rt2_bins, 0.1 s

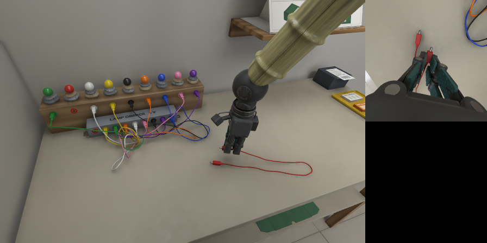R 531 -507 859, 0 0 -100, 55 -83 0, 11. Base. Camera 371 -55 1351, 48 -58 -66, -75 -66 4

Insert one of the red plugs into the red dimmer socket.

0 144 140 131 128 127 116 254 128 128 128
